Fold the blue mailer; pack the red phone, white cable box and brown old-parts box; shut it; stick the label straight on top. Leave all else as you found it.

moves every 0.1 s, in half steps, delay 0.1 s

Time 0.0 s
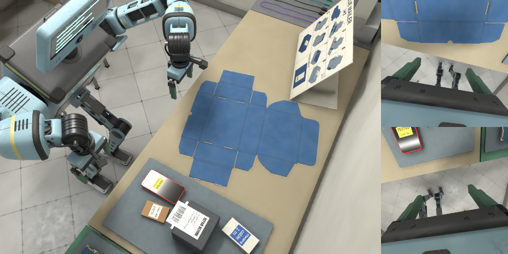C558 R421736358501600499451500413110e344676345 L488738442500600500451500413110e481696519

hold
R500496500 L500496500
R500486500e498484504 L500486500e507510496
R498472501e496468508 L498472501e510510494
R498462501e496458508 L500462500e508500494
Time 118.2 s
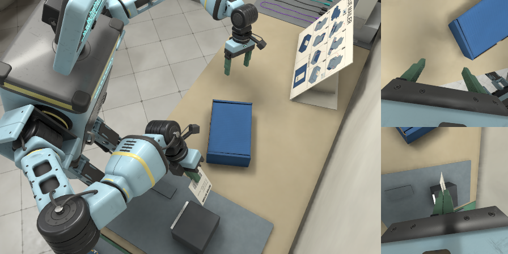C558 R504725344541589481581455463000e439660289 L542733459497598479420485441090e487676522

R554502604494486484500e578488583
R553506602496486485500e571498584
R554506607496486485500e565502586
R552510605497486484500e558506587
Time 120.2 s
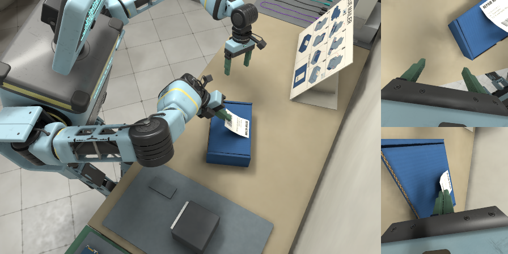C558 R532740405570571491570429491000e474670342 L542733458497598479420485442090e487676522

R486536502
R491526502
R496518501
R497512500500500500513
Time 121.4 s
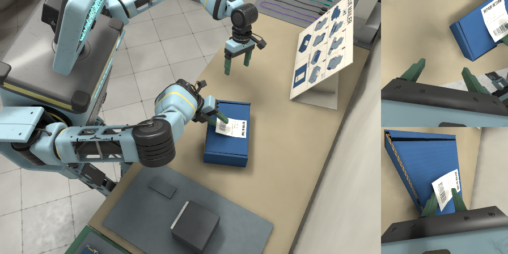C558 R526746406568572491572431491034e475673343 L542733459497598479420485442090e487676522

R460492505505500537500
R461494504504500536500
R476496502503500521500
R491498502501500507500
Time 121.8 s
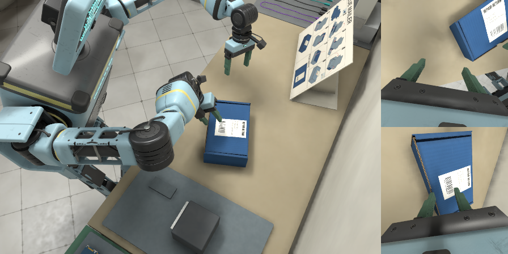C558 R518744407548588494587452489046e475671340 L542733459497598479420485442090e487676522

hold
hold
R524506498503500521504
R547508494505500543500
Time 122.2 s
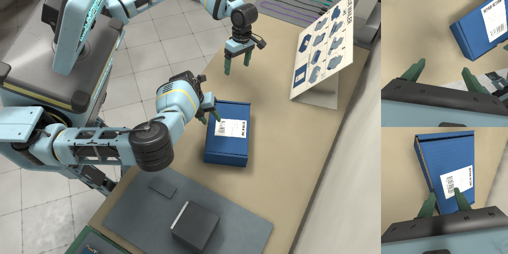C558 R518745407545589494589455489047e475671340 L542733459497598479420485442090e487676522

R554514493506500550500
R549526495508500546500
R537536497505500537500
R519536497503500519500e506530535
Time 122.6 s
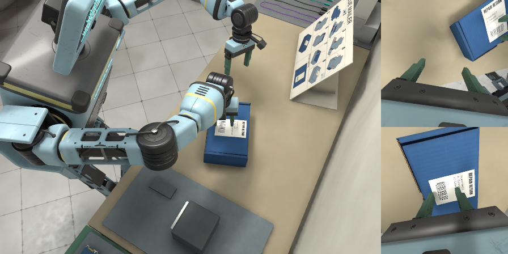C558 R529749406510599499599490487050e477681345 L542733459497598480420485442090e487676522

R504528499501500507500e502516514
R502516499501500507500e501516510
R502510499502500512500e502516514
R502500499501500510500e499502511
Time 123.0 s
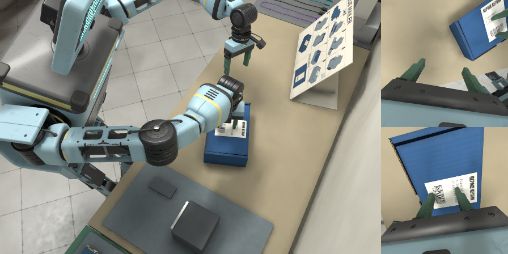C558 R530752406502600500599498488050e477685350 L542733459497598479420485442090e487676522

R506490498
R523490496
R533498496
R520516496
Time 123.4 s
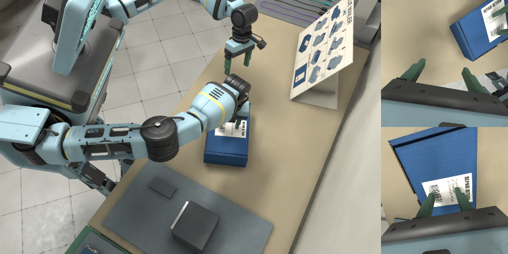C558 R533751405498600500599502488050e477686354 L542733459497598479420485442090e487676522

R506522498499500496500
R502518499498500488500
R500514500498500488500
R499500498
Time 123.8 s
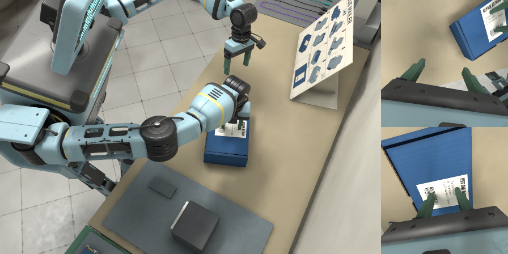C558 R535752405504600499599496488050e477687354 L542733459497598479420485442090e487676522

R504490499499500498500
R521488497
R531496497
R520516496
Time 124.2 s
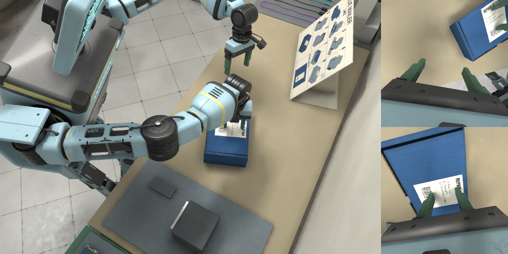C558 R538750405505600499599495487050e477686354 L542733459497598479420485442090e487676522

R507524499501500502500
R503516497502500509500
R502512499500500513500
R502500499
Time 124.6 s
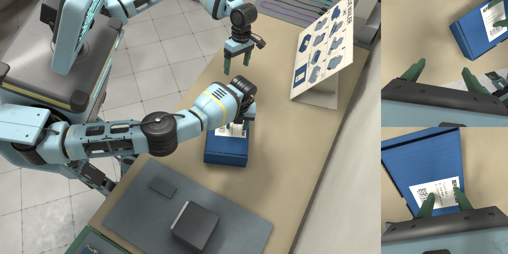C558 R540752404501600500599499488050e477689359 L542733459497598479420485442090e487676522

R502492499
R502490499
hold
hold
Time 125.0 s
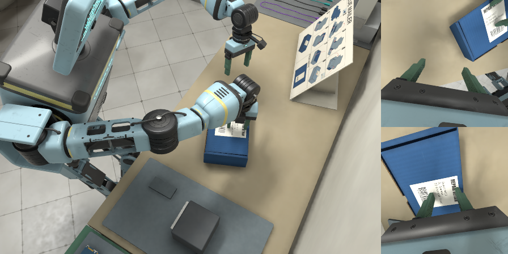C558 R540750404499600500599501488050e477689361 L542733458497598479420485442090e487676522

hold
R499454498501500502503
R496408493501500502511e498444486
R481400471e497430447
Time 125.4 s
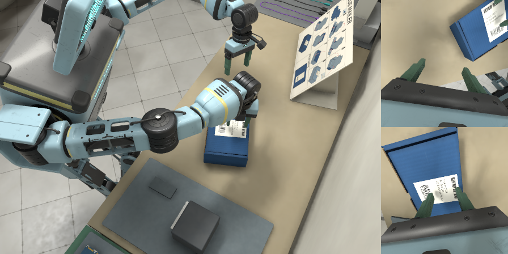C558 R540743404498600500599502488060e477687361 L542733459497598479420485442090e487676522

R459424448500500500509
R447446425
R437462414
R441474421e472474393
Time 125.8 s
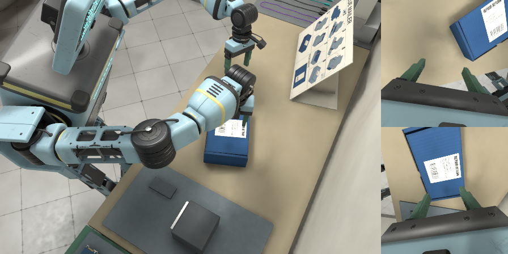C558 R531728392499600500599501488070e475674343 L542733459497598479420485442090e487676522

R465486456e482482445
hold
hold
hold
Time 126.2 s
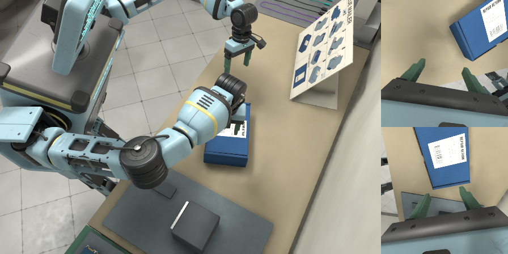C558 R525725384499600500599501488070e471670328 L542733459497598479420485442090e487676522

hold
hold
R499500498
hold
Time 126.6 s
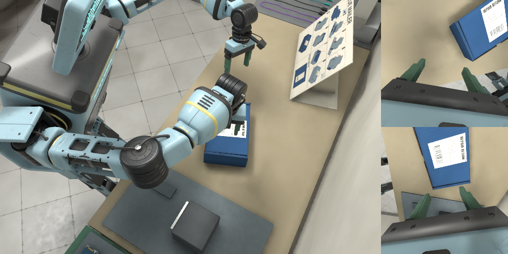C558 R524725384499600500599501488070e471670328 L542733459497598479420485442090e487676522

R502500499
hold
hold
hold
hold
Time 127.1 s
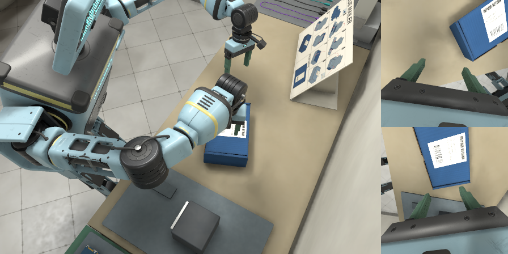C558 R525725383499600500599501488070e471670328 L542733459497598479420485442090e487676522

hold
hold
hold
hold
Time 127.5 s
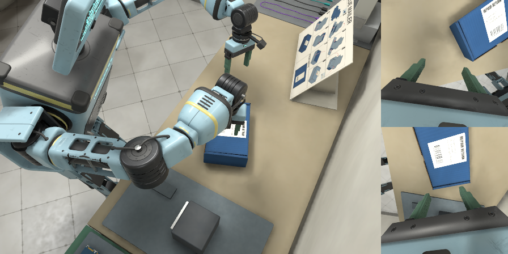C558 R525725383499600500599501488070e471670328 L542733459497598479420485442090e487676522

hold
hold
hold
hold
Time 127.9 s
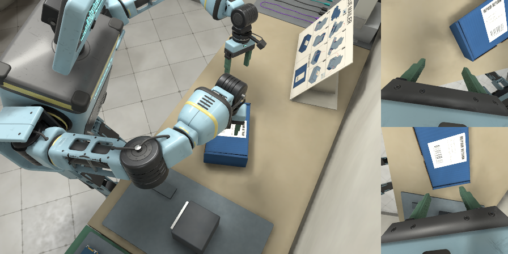C558 R525725383499600500599501488070e471670328 L542733459497598479420485442090e487676522

done
